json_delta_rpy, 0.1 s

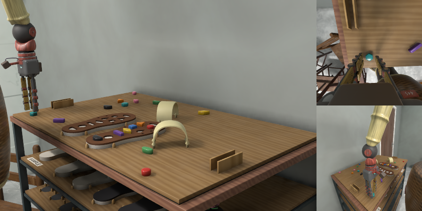R 382 143 53, 0 0 -100, -12 -99 0, 40. Base. Camera -279 -1153 369, 71 67 -24, 68 -73 -3

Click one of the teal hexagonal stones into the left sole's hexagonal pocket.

{"arm": {"position": {"x": 0.2, "y": 0.2, "z": -3.2}, "grip": 0.16}}
